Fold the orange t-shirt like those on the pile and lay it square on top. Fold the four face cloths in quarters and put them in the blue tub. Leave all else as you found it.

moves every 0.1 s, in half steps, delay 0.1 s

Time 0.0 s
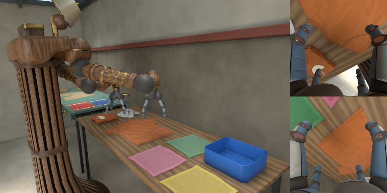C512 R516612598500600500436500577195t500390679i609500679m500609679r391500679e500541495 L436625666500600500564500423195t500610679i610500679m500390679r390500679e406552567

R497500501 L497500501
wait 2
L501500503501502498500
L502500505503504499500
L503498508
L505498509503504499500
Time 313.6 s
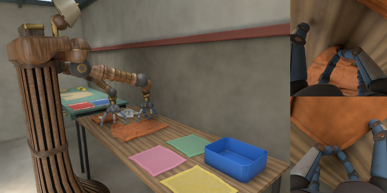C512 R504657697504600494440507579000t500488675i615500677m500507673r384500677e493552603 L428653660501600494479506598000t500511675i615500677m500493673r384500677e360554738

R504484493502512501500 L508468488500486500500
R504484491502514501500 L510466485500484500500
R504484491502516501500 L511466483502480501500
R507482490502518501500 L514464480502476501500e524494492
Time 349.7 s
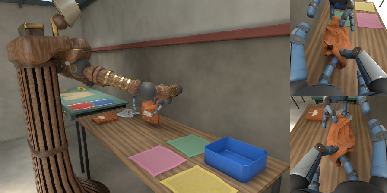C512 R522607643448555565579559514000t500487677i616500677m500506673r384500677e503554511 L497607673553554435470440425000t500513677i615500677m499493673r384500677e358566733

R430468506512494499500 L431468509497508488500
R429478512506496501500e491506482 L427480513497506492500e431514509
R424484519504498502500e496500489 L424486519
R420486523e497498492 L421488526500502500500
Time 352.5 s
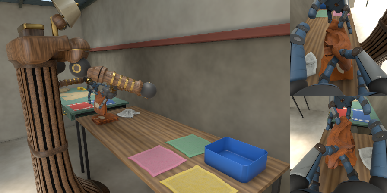C512 R404597684446549569580556522000t500487677i616500677m500506674r384500677e506561552 L381597715554548431458444429000t500513677i615500677m499493673r384500677e255569710

R461514512e477542529 L462514515
R465516512e479538525 L465516512
R472514511e481532520 L471514508
R485508504e487518514 L483508503
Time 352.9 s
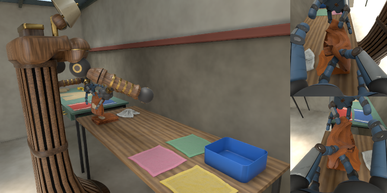C512 R396600687446549569580556522000t500487677i616500677m500506674r384500677e501571559 L372600718554548431458444429000t500513677i615500677m499493673r384500677e251569706

R496502498e496504503
hold
L501500498
hold
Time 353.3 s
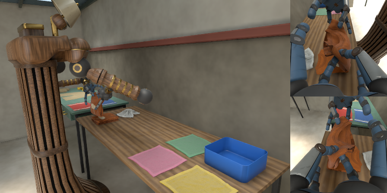C512 R395601688446549569580556522000t500487677i616500677m500506674r384500677e500573560 L371601719554548430458443429000t500513677i615500677m499493673r384500677e250569705

hold
R500500496
L502498496
R500502496
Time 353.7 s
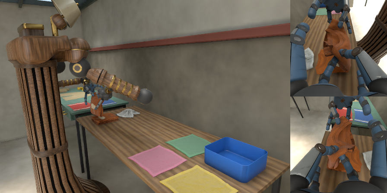C512 R395601688446549569580556522000t500487677i616500677m500506674r384500677e500573560 L371601719554548430458443429000t500513677i615500677m499493673r384500677e250569705

L500500496
hold
hold
hold
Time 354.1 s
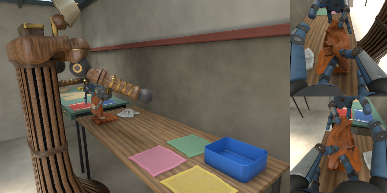C512 R395601688446549569580556522000t500487677i616500677m500506674r384500677e500573560 L371601719554548430458443429000t500513677i615500677m499493673r384500677e250569705

hold
hold
hold
hold
hold
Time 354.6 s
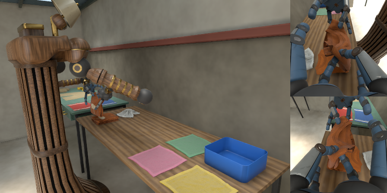C512 R395601688446549569580556522000t500487677i616500677m500506674r384500677e500573560 L371601719554548430458443429000t500513677i615500677m499493673r384500677e250569705

hold
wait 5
L499502497
R492508489 L491508491502500501500
R486518484 L486516484
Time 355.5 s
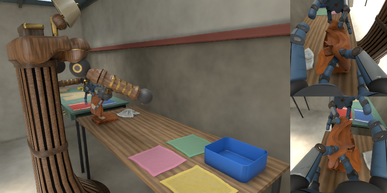C512 R395601688446549569580556522000t500487677i616500677m500506674r384500677e500573560 L371601719554548430458443429000t500513677i615500677m499493673r384500677e250569705

R483522480498500499500 L483522480
R485526481e490518493 L483526480
R487528485e492516494 L487528485502500501500e490496488
R490530488498500499500e492514494 L490528488e488476503
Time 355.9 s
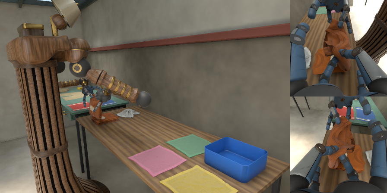C512 R392605685447550569580556522000t500487677i616500677m500506674r384500677e497578558 L368605715554548431458444428000t500513677i615500677m499493673r384500677e248571701

R496530494e495510497 L496528494501500503500e494478508
R504530500496500500500e500502500 L504528500503500504500
R517528511496502500500e505492507 L517528511502500505500
R528526520494502499500 L529528518501498507500
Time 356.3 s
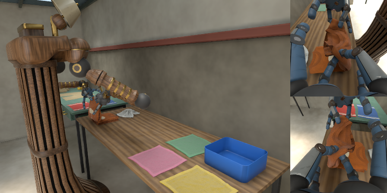C512 R391612684447551568580556521000t500487677i616500677m500506674r384500677e496580557 L367612715553550431459444428000t500513677i615500677m499493673r384500677e246568702

R534528526491504500500 L535528524503496508500
R536526526491504500500 L536526526504494511500
R537526525488504501500e513470524 L536524526505494512500
R539526526487506500500e512466530 L539524526505494513500
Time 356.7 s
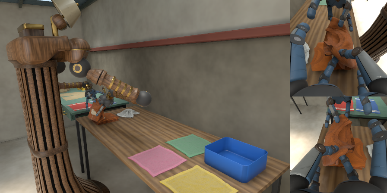C512 R398618689448555566581557515000t500487677i616500677m500506674r384500677e498576561 L374618720551554433465442426000t500513677i615500677m499493673r384500677e253569709

R538526527487508500500e509472531 L539526526505494513500
R534526526485508499500 L535528524505492513500
R532526522485508499500 L532528522506490514500
R526528519485508499500 L529528518506490516500
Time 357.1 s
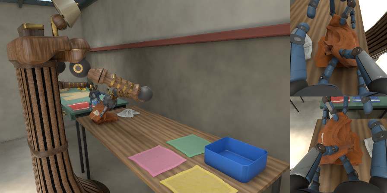C512 R406624695451562562581559505000t500487677i616500677m500506674r384500677e500570568 L383624726548561437474441424000t500513677i615500677m499493673r384500677e261567717

R525530517483510498500 L526528515506490516500e526480528
R525530517483510498500 L524528514507490517500
R522530515483510498500 L522528515507490517500
R518530513483510498500e496490531 L521528512506490516500
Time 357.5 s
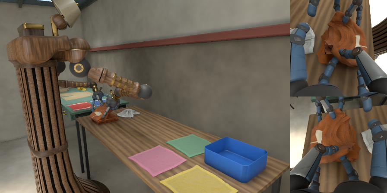C512 R412631700456569557581558492000t500487677i616500677m500506674r384500677e499567574 L388630731544569442487441420000t500513677i615500677m499493673r384500677e267563723

R516526512485510499500e495488533 L518526509506490514500
R514524511486508497500 L516524508509490513500
R514524509484508497500 L514522507509492513500
R512522508485510495500 L513520506507492512500
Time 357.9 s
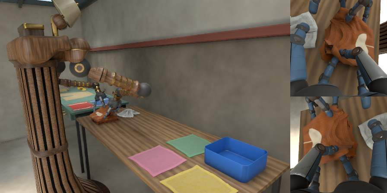C512 R416637703460576551580556480000t500487677i616500677m500506674r384500677e498566580 L392637734540576449500444417000t500513677i615500677m499493673r384500677e272561727

R509520509487510496500 L511520505507490512500
R507518508487508496500 L512520503507490512500
R509518504488508497500 L510518503507492512500
R509518504488508497500 L510516503507494512500
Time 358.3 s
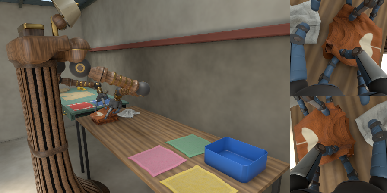C512 R418642705465583544580551468000t500487677i616500677m500506674r384500677e496564587 L395641736535582455511449415000t500513677i615500677m499493673r384500677e276558731

R506518505488506497500e491492527 L510516503508494511500
R505516504491506496500e492488530 L509516500507494508500e518486513
R505516504491506496500 L506516501507494508500
R505514503491506496500 L506514501505494507500
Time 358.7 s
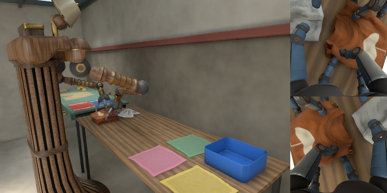C512 R420646707470587539580546460000t500487677i616500677m500507674r384500677e494563592 L397645737530587460519454413000t500513677i615500677m499493673r384500677e280555734

R504512502493504496500 L506512501505494507500
R504510502495504497500 L504510500505496504500
R502506501 L501506498504498502500
hold
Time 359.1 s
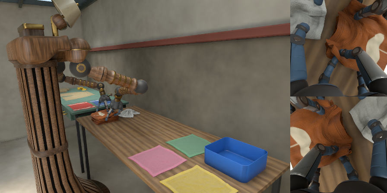C512 R421648708473590535579541455000t500487677i616500677m500507674r384500677e492562596 L398648738527589465524458412000t500513677i615500677m499493673r384500677e283554736

hold
hold
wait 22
R503502495498500499500t500515490i503500499m500484489r497500499 L499502502501500503500t500488492m501513492
R506504492496500498500t500507495i514500493m500494496r487500493 L497502505503500504500t500489493m501511493
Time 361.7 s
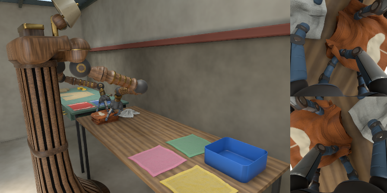C512 R421649708473590534579541454000t500487677i616500677m500507674r384500677e492562596 L398648738527590465525459412000t500513677i615500677m499493673r384500677e283554736

R508504493495500496500t500498500i521500487m500507503r479500488 L497504505505500504500t500493496i508500496m501506497r493500496
R506504492495500496500t500494501i524500484m500512505r474500483 L496504505505500503500t500501499i517500491m501496502r483500491
R506504492495500496500t500492502i518500487m500516506 L496502505505500503500t500507502i526500484m501488505r477500486
R506502492495500497500t500493502i512500491m500511504r489500491 L496502507505500504500i518500489m501487506r480500487
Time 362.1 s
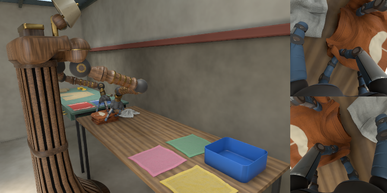C512 R422649706475592532580538453007t500485678i634500666m500511676r365500666e492561597 L397649740525591468525462411002t500513677i622500674m499492674r378500674e284553737

R505502494495500497500t500492501m500507501 L497502505505500504500t500510502i514500489m500486504r485500489
R505504494495500496500t500497500m500502500 L497502505505500503500t500506501i508500493m500494502r491500492
R504504491495500496500t500497500m500504500 L496502505505500503500t500508500m500494500
R504502491495500496500m500503500 L496502505505500504500m500498500r498500498
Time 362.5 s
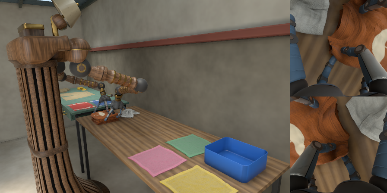C512 R424650705478593528581534452027t500475679i646500657m500522679r354500658e492560599 L396650742522593471526465410026t500523679i643500660m500478679r356500659e285551737

R506502492t500497499m500505500 L496502505506500505500t500507500m500495500
R508502493496500498500t500498499m500502500 L497502505
R508502493495500497500t500495499m500505500e499486511 L497502505505500503500t500505500m500495500
R505502494495500496500m500503500 L496502505505500503500t500504499m500496500
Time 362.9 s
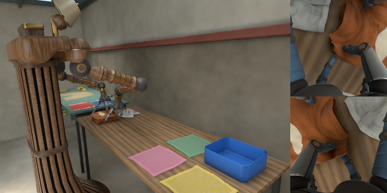C512 R425650704480595525581531451034t500472679i646500657m500526679r354500657e492559599 L396650743520594474527469409038t500531679i645500658m500474679r354500657e286550738

R506502492495500496500t500495499m500505500 L496502505505500504500t500504499m500495500
R507500490495500496500t500496500 L496500505505500504500
R508492488498500499500 L494490508502500501500t500500499m500498500e500484504
R510482485504500502500t500499500 L489480513499500497500t500498500
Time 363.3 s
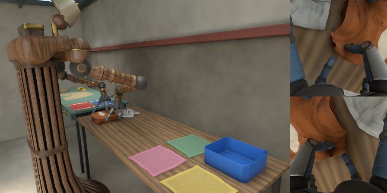C512 R427651703483596522582526450044t500466678i646500657m500530679r354500657e492556601 L395650745517596477528473408048t500537679i646500657m500469679r354500657e287548739

R514472480505500503500t500501500 L485472517495500496500t500497500
R516464477506500505500t500502500 L482466518494500495500t500496501
R517460475508498506500t500502500e528486456 L484458519492502494500
R516456477510498507500t500502500e527486453 L484454519492502494500
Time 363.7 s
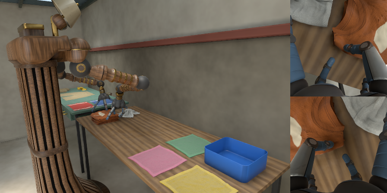C512 R430645699481595525582530451045t500466678i646500657m500531679r354500657e496555595 L392645749520595475527470409046t500534679i646500657m500468679r354500657e283545738

R515454478510498507500e525488452 L485452517491502491500
R512454479510498507500e523490453 L486452515491502491500
R511454481510498507500e518490458 L487454514490502493500
R511456486508496506500 L490458511492502494500
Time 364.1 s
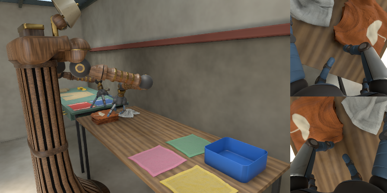C512 R433635695476592532581537454044t500468678i646500657m500531679r354500657e502552584 L389634753525591468524462410044t500532679i646500657m500468679r354500657e278543737

R508464488506496505500 L494464508494502495500
R504474491505498504500 L494472504494502495500
R503484495 L497484501
R502494496502500501500
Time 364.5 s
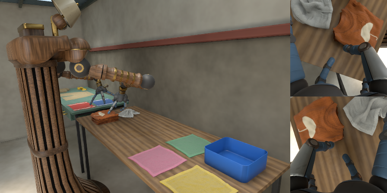C512 R435627693472589536580543458044t500468678i646500657m500531679r354500657e505551577 L387626755529588463521457412044t500532679i646500657m500468679r354500657e275542736

hold
R499502497
Rt500502500m500498500 Lt500497500m500503500
R501502498t500502499i499500501m500496498r501500501 L504500502503506499500t500495498i499500501m500506498r501500501
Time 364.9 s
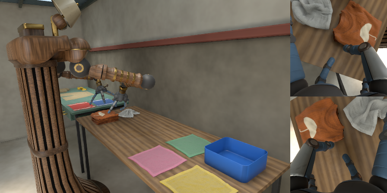C512 R435626693471588537580543459044t500468678i646500657m500531679r354500657e505551577 L387625755529588462520456413044t500532679i646500657m500468679r354500657e275542736

R504502500499498497500t500507497i496500504m500488495r506500505 L508500506505510498500t500498500i501500500m500502500r500501500
R508502502497496496500t500503500i499500500m500497500r500500501 L513500506508512497500t500498499m500503499r500500501
R508500502497496496500t500502500m500496499r501500500 L514500507511514496500t500492497i496500504m500511495r504500504
R508500502497496496500t500508497i498500501m500489495r504500503 L515500510511516496500t500499500i499500501m500501500r500499500e521490512
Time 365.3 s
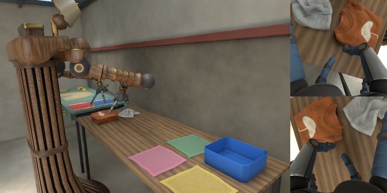C512 R436626693472589535581542459031t500473677i643500660m500524676r357500660e505550578 L389626756528589464514459410037t500529678i647500657m500472678r354500657e278542737

R508502502497496496500t500500502i504500496m500502502r498500498e500486513 L517500511511518496500t500494497i497500502m500509496r502500502
R509504504497496496500t500503499i504500496m500495499r500500501 L520500510511520496500t500503502i502500498m500495503r498500498
R511504505498494495500t500496503i508500493m500508505r496500497 L519500511513522495500t500498499i499500500m500503499r499500499
R512504503496494494500i505500496m500505502 L521500512513522495500t500493497i494500505m500509495r502500502
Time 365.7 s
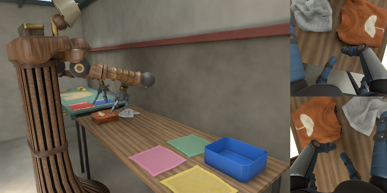C512 R438626694473591532583539461027t500475678i639500664m500522677r356500659e505547580 L392626759525591467500466406025t500523676i644500660m500479676r357500660e282541739

R513504504496494494500i505500496 L522500513513522495500t500502501i502500499m500496502r496500497
R513504506495494496500i505500496r497500497 L522500513516524494500t500504503r496500496
R512504508495494496500 L525500512516526494500m500491505
R514504509496494494500 L525500512516526494500
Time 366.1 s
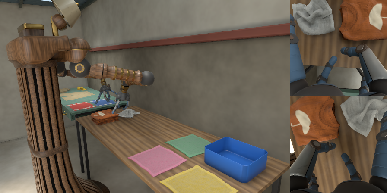C512 R441627696475593528587534464033t500474679i644500660m500526679r357500660e504545584 L397626763524593472482476405028t500524677i644500659m500477677r356500659e287540741

R514506509497494492500 L527502513516528494500t500501500r496500496
R514508509496494494500i502500498 L527502513517528493500r497500497e524490510
R514508509495494493500 L527502513517528493500e522488509
R515508510495492493500 L527500513519528494500e523496507
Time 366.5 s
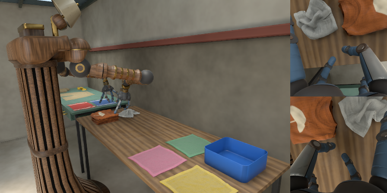C512 R444629698478594525590529467033t500474679i644500659m500527679r356500660e503544588 L403626767523595478461488408033t500527679i646500658m500474679r357500661e292540743

R515508510496492494500i503500497 L529502514519530494500
R515508510496494494500 L529502514519530494500r497500497
R514508511495494491500e490484531 L530502512519530494500
R516510512495492491500 L527502513516532494500
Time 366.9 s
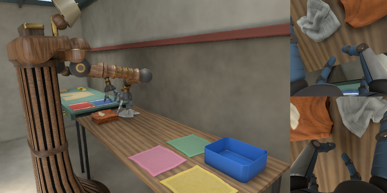C512 R447630701482596520593524471033t500474679i643500660m500527679r356500660e501542593 L409627771523596486441502419034t500527679i646500658m500474679r358500662e297539744

R516508512495492493500 L527502513515532496500r497500497e530492508
R516510512496492494500 L530502512513532500500r497500497
R516510512496492494500 L530502512513534502500r497500497
R515514514496490494500 L531502510512534503500r494500494
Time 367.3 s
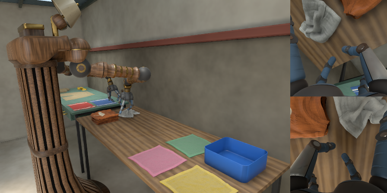C512 R451632704486598515596517476033t500474679i643500660m500527679r356500660e498539599 L415627774522597491423512437034t500527679i646500658m500474679r360500663e303538746

R514512516496490494500 L531502510512534503500
R513512515496492494500 L531502510512534503500
R514514516496492494500 L529502510512532503500
R512514517495492496500 L530502508512532503500e547488505
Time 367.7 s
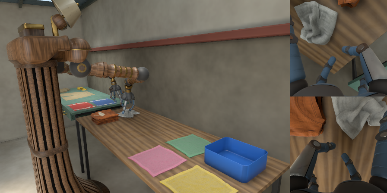C512 R454635708489599511598513483033t500474679i643500660m500527679r356500660e495540604 L422628778518598494409514460034t500527679i646500658m500474679r360500663e313538747

R512514517495492496500 L530502508512532503500
R511514519498492495500 L529502505512532503500
R511516519498492495500 L528504502510530503500
R511514519496492494500 L526502506511528501500
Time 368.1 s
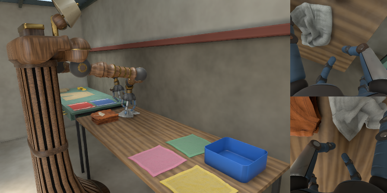C512 R457638712492599507599509489033t500474679i643500660m500527679r356500660e491541610 L428629780514599497402514485034t500527679i646500658m500474679r360500663e322536748

R511514519496492494500e476500531 L527502504511528501500
R509514518497492496500e477500529 L525502503510528503500
R509514518497492496500 L525502503510526503500
R509514518498494495500 L523502502510524503500e530492499
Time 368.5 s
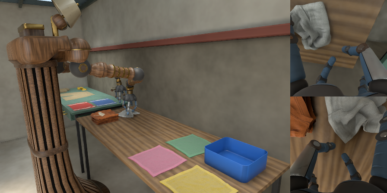C512 R460642716495600504600505495033t500474679i643500660m500527679r356500660e486541616 L434630782512599501401512508034t500527679i646500658m500474679r360500663e329536748

R508514515498494495500 L521504502508524502500e530492499
R506512514499494497500 L520502501507522504500
R506512514499494497500 L518500500507520504500
R505512512499496497500 L516502499506518501500
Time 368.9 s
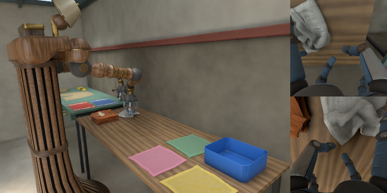C512 R461645721497600501600503500033t500474679i643500660m500527679r356500660e481543621 L439630783511599505404509527034t500527679i646500658m500474679r360500663e335534748

R505510512499496497500 L515502501506518501500
R504510511499496497500 L513502500506516501500
R505508507499496497500 L512500499504512500500
R501504503499498497500 L507500499502506501500
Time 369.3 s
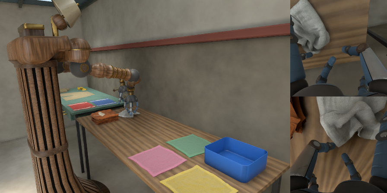C512 R463647724499600500600501503033t500474679i643500660m500527679r356500660e477544625 L442631783511599508409507540034t500527679i646500658m500474679r360500663e338534748

hold
hold
hold
R503508499t500498500m500501500
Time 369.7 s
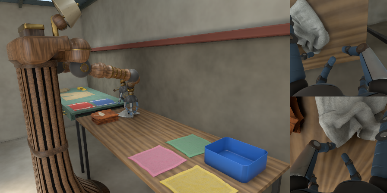C512 R463648724500600499600500504033t500474679i643500660m500527679r356500660e475545626 L443631784510599508410506542034t500527679i646500658m500474679r360500663e340534748

R503516499502502501500
R503522499501504503500
R504524497501504503500m500501500
R504528497501504503500
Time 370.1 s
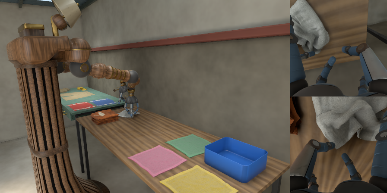C512 R464651725499600500600501502036t500472679i643500660m500527679r356500660e475547626 L443631784510599508410506542034t500527679i646500658m500474679r360500663e339534748

R503530499501506503500
R503530499e484514510
R504528497499504502500
R505522498
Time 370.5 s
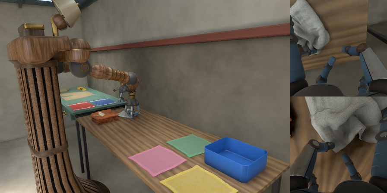C512 R465658725497600500600503499037t500472679i643500660m500528679r356500660e472551627 L443631784510599508410506542034t500527679i646500658m500474679r360500663e339534748

R501518498502504501500t500502500i503500497m500498500r498500498
R498510499502502501500t500504498i502500498m500494498
R496508498t500509496i498500501m501487494r502500502
R495508497t500514493i495500504m500480490r505500504 L499500497
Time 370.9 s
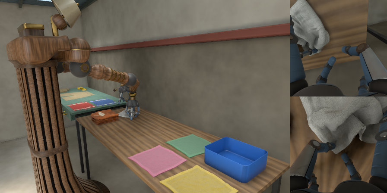C512 R465660725496600500600504497031t500474678i643500661m500525678r357500660e470553628 L443631784510599508410506542034t500527679i646500658m500474679r360500663e340534747

R495506497500500500500t500513494i492500506m500482490r509500507
R493502496t500511494i494500505m500485491r509500507
R493500496501500503500t500508496i495500503m500489494r506500504
R495500497i497500502r503500502
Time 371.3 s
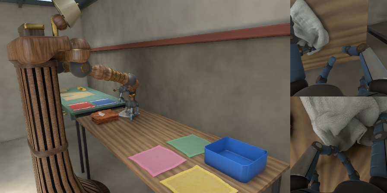C512 R464661725495600500600505497002t500487672i633500669m500508669r368500669e470553628 L443631784510599508410506542034t500527679i646500658m500474679r360500663e339534748

R495502497
R493500496499500502500t500509496i493500504m500489494
R493500496t500511495i494499504m500488494
R495502497499500502500t500512495r498500499
